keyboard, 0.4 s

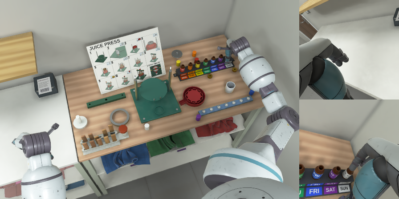R 457 1270 1116, 0 100 4, 22 -4 98, 46, tips 21 12 153, 22 101 154, 8 54 93. L -511 1114 448, 0 100 0, 91 0 -41, 119, tips 21 13 152, 30 -130 154, 6 -130 154. Base. Camera 1406, -1 84 54, 100 1 0

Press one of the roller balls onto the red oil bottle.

R> a43 s85 q7 x23 thumb 0 11 0 index 1 -14 0
